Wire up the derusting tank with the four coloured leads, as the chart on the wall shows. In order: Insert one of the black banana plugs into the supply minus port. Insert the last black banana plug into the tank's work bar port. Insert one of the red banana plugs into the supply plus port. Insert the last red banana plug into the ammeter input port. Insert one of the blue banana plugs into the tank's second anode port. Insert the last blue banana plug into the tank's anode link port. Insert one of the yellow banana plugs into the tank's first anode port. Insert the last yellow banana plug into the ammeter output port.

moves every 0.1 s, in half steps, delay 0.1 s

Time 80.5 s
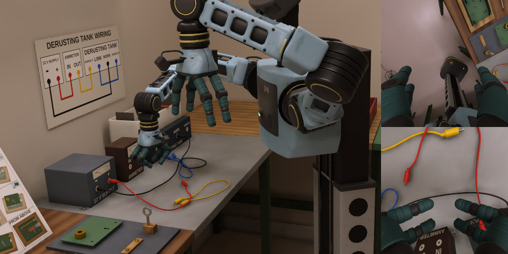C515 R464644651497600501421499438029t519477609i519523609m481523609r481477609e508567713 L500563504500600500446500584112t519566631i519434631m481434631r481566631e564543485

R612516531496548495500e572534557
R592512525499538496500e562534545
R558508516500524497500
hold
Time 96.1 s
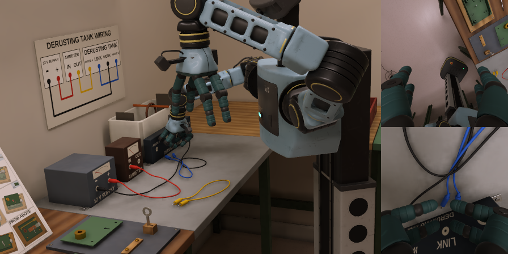C515 R475654730485596522419500442016t519483607i519515606m481515606r481485606e557582730 L500563504500600500446500584112t519566631i519434631m481434631r481566631e564543485

R498536507511496509500t500499501
R498534504504498505500t500499501e490502501
R501532502501500502500e487504500
R507522499501508502500e494508500
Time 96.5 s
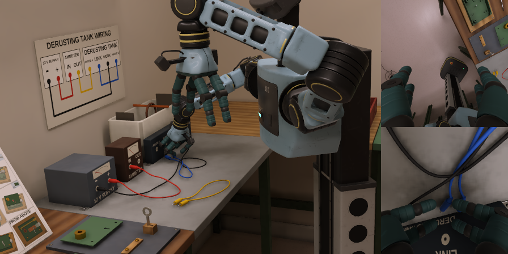C515 R474661732477592531420500439022t519481609i519519609m481519609r481481609e557582730 L500563504500600500446500584112t519566631i519434631m481434631r481566631e564543485

R514510498500518500500e497506500
R521502498500528500500e500502500
R529500497500534500500
R530500495500536500500
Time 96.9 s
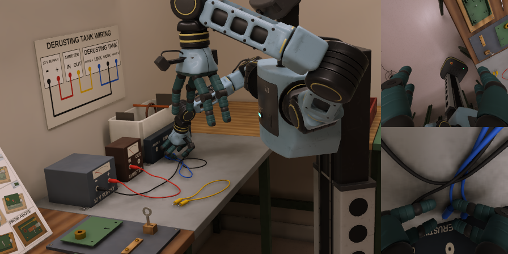C515 R476664732479592533415500447022t519481609i519519609m481519609r481480609e556583730 L500563504500600500446500584112t519566631i519434631m481434631r481566631e564543485

R530500495500536500500
R521496498500526500500i500501500
R512488498499512498500
R502472499492494496500
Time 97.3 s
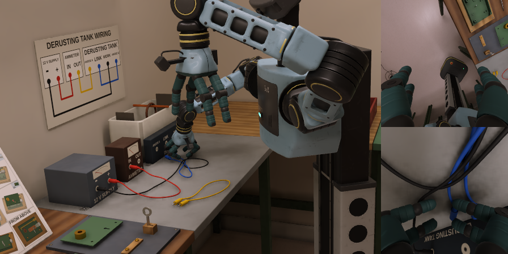C515 R481664732486592537406500465022t519481609i519519609m481519609r481480609e556583730 L500563504500600500446500584112t519566631i519434631m481434631r481566631e564543484

R496456498484480493500
R493452495477474488500
R492456494473474486500
R491462489471476485500
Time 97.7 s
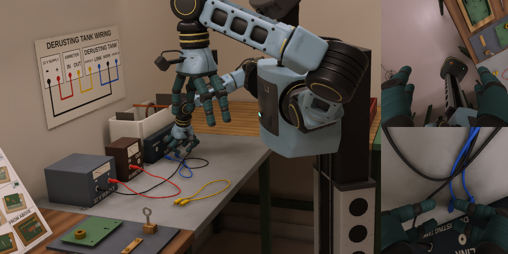C515 R480658731488595528409501458023t519480609i519520609m481519609r481480609e559583730 L500563504500600500446500584112t519566631i519434631m481434631r481566631e564543484

R491466489470476483500
R490468488472476482500
R492472488472478482500
R495480491480486488500
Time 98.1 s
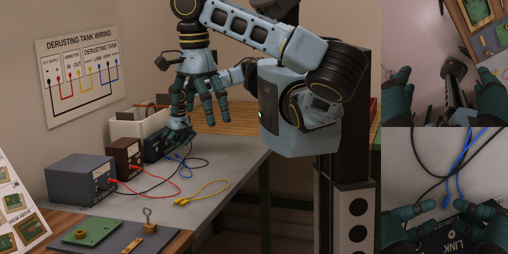C515 R478651729496600507418501443023t519480609i519520609m481519609r481480609e555582730 L500563504500600500446501584112t519566631i519434631m481434631r481566631e564543484

hold
R500496497
hold
hold
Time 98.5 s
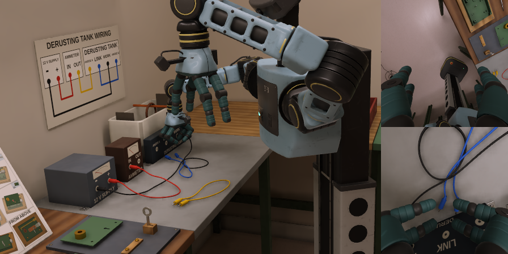C515 R478649728500600500420500439023t519480609i519520609m481519609r481480609e553582730 L500563504500600500446500584112t519566631i519434631m481434631r481566631e564543484

hold
R503514500500506500500i500499500m500499500r500501500
R504532502500510500500t500503498i500496498m500496498r500504498
R504550502500516500500t500501500i500499500m500499500r500501500e494506500
R506560500501518502500t500504498i500495497m500495497r500505497
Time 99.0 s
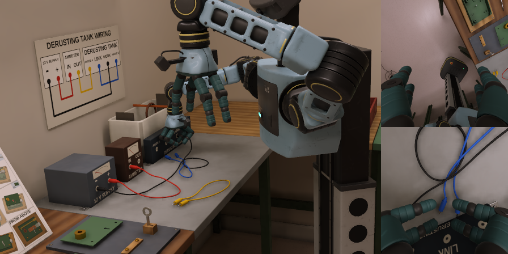C515 R478653728500600500418500443020t519482608i519518608m481517608r481482608e553582730 L500563504500600500446500584112t519566631i519434631m481434631r481566631e564543484

R504552502501514502500t500500501i500500501m500501501r500500501
R504542502r500499501
R503532500
R502528499
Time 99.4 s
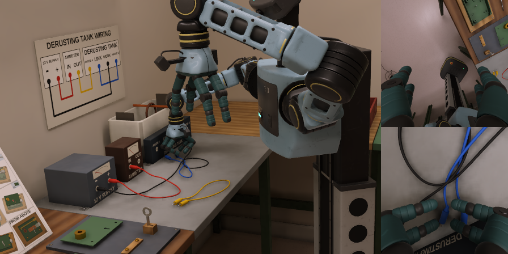C515 R478662728500600500414501449019t519482609i519517609m481517609r481483609e551582730 L500563504500600500446501584112t519566631i519434631m481434631r481566631e564543485

R502524499
R502520499
hold
hold
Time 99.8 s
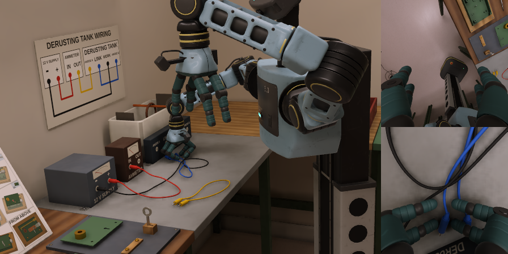C515 R478666728500600500414500449019t519482609i519518609m481517608r481482609e549582730 L500563504500600500446500584112t519566631i519434631m481434631r481566631e564543485

hold
Rm500501501
hold
R503502500500500500500t500505500i500495500m500496501r500505500
hold
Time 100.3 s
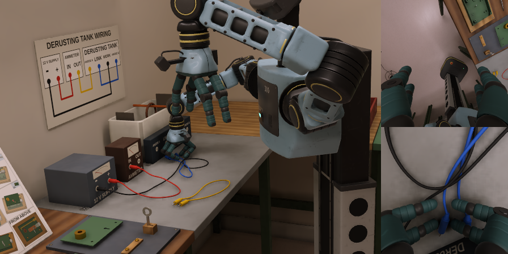C515 R478666728500600500414500449019t519482609i519518609m481517608r481482609e549582730 L500563504500600500446500584112t519566631i519434631m481434631r481566631e564543485

Rt500505500i500495500m500496501r500505500
Rt500505500i500495500m500496501r500505500
Rt500505500i500495500m500501500r500499500
Rt500505500i500495500m500501500r500499500
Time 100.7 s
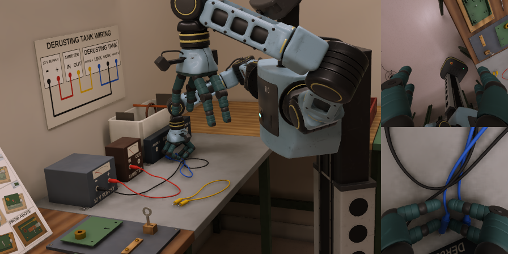C515 R478666728499600500414500449006t519489609i519511609m481513609r481487609e549582730 L500563504500600500446500584112t519566631i519434631m481434631r481566631e564543485

Rt500505500i500495500
Rt500505500i500495500
Rt500505500i500495500
Rt500505500i500495500
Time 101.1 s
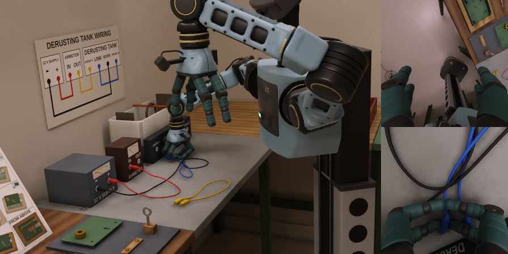C515 R478666728500600500414500449000t519494610i519508610m481514609r481486609e549582730 L500563504500600500446500584112t519566631i519434631m481434631r481566631e564543485

Rt500502498i500497498m500498499r500502499
Rt500503497i500494496m500495498r500505497
Rt500505495i500492494m500493496r500508496
Rr500507496
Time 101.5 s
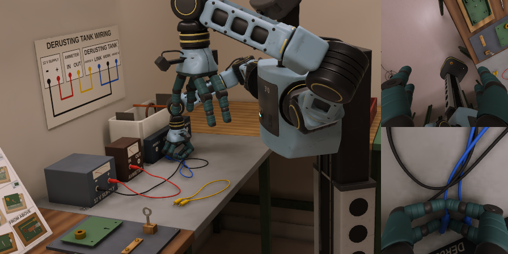C515 R478666728500600500414500449000t519494610i519507610m481513608r481487608e549582730 L500563504500600500446500584112t519566631i519434631m481434631r481566631e564543485

hold
R503502500
hold
hold
R503488500
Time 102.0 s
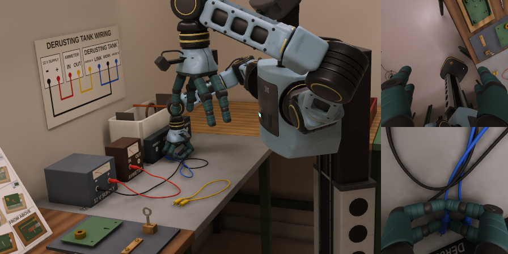C515 R478666728500600500414500449000t519495609i519507609m481512608r481488608e549582730 L500563504500600500446500584112t519566631i519434631m481434631r481566631e564543485

R504472502
R511450509500498500500
R521438519500494500500
R535436536500486500500
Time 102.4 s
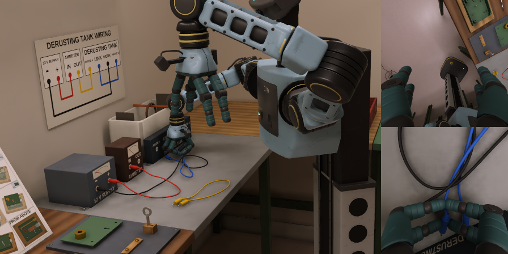C515 R479661729500600500414500448000t519495609i519507609m481512608r481488608e552582730 L499563505500600500446501584112t519566631i519434631m481434631r481566631e564543485

R550442550500478500500e560514494
R557450562500474500500e560516491
R561458569500472500500
R560468577502466499500
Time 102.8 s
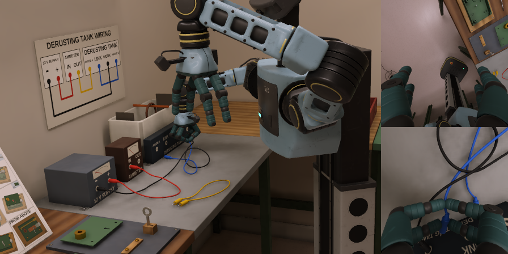C515 R488651738499600500422499438000t519495609i519507610m481512608r481488608e562584729 L500562504500600500446500584112t519566631i519434631m481434631r481566631e564543485

R559478586500458497500
R556488591502452499500
R556494594500450500500e519504494
R556500597502450499500
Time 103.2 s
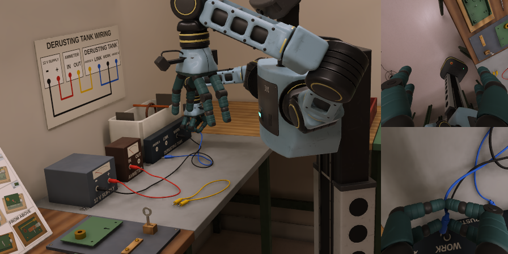C515 R497647754499600500440499420000t519495609i519507610m481512608r481488608e569584728 L500563504500600500446500584112t519566631i519434631m481434631r481566631e564543485

R553504597502448499500
R546510598503446500500
R535516594503448500500
R512526576503464500500
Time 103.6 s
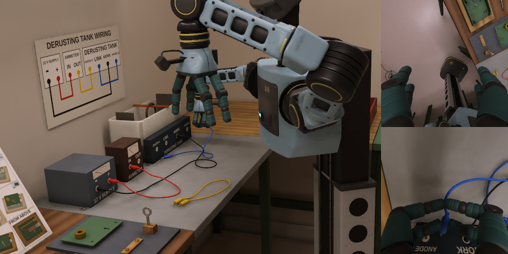C515 R507649773500600499473499404000t519495609i519507610m481512608r481488608e568584728 L500562505500600500446500584112t519566631i519434631m481434631r481566631e564543485

R493532553
R480532532
R477526519
R485514510
